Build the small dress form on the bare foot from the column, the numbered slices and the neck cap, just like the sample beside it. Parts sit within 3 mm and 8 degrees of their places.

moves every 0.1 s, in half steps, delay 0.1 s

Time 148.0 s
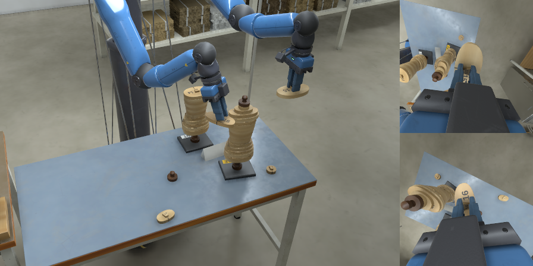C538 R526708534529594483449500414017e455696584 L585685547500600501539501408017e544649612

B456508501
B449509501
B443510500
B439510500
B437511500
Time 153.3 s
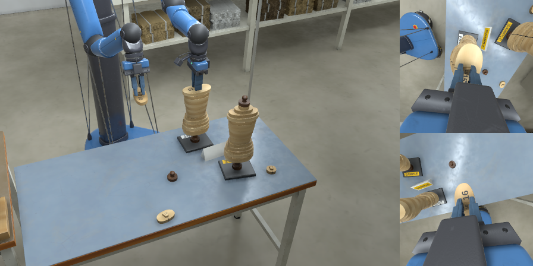C538 R450718584511594468405500467017e396702654 L505721603500600500539500408017e479664678

hold
hold
hold
L499496502500500500508
L499486502
R504498499500504500500 L501476504
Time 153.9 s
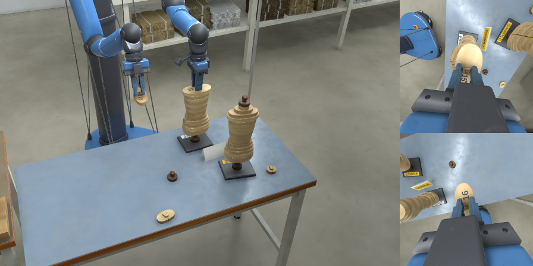C538 R450718584511594468405500467017e396702654 L505721603500600500539500408024e479664678

R521494494500512500500 L511478518500512500500
R541488491498522499500 L524484540500526500500
R558482490498532499500 L534490560500538500500
R568480492500540500500 L538498574500550500500
R578478495500548500500 L540510586500558500500
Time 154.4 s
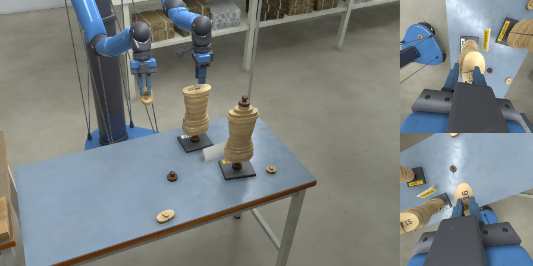C538 R458716582506594466401500484017e403699650 L509716611500600500522500402034e480671684

R583478503500556500500 L536520593502564501500
R593478519500568500500 L528536592502568501500
R600478534500578500500 L521552587502570501500
R596484548501580498500 L514560577502562501500
R587490553499580497500 L506558568501552498500
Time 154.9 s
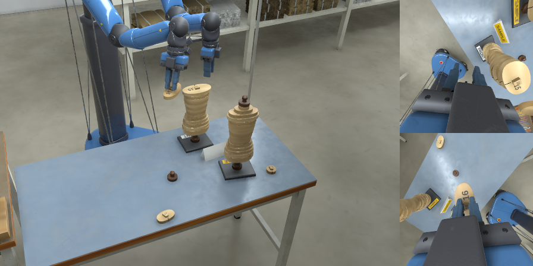C538 R482711585485594469409499542017e428682643 L518723635500600500461500408034e481688702

R575498558499576497500 L501546551501538498500
R563504557501570498500 L500530530500524500500
R542506544501552498500 L497514514502512501500
R521506526501530498500
R508510513501514498500 L498500499
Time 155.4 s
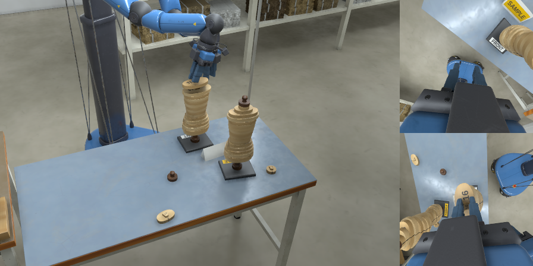C538 R502710600469594484455500589017e448659643 L519734647500600500434500425034e477695712

R501510504
R497508501
hold
hold
hold
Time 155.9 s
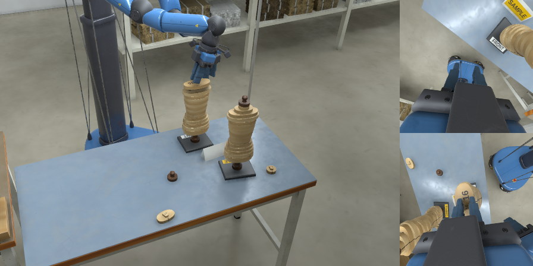C538 R503712601469594486461500592017e448658643 L519734647500600500434500425034e477695712

R500504500
R501508498
R501508498
R498510499
R497512501
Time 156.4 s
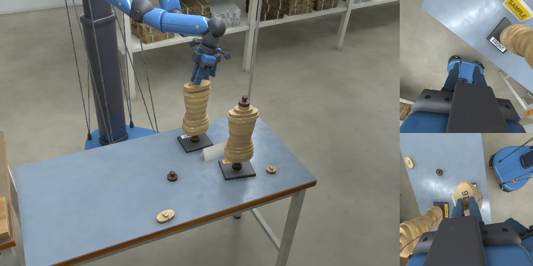C538 R503714601469594486461500592017e449657643 L519734647500600500434500425034e477695712

R497516501
R498518499
hold
R500500500
hold
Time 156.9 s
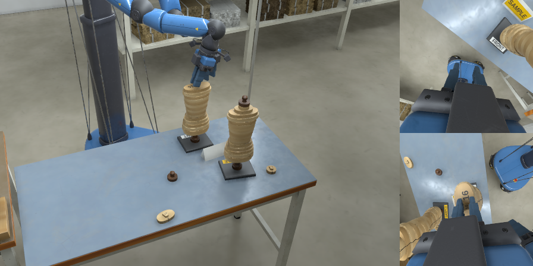C538 R503716601468594486461500592017e449658643 L519734647500600500434500425034e477695712

hold
hold
hold
R500498500500500500510
R500498500500500500507
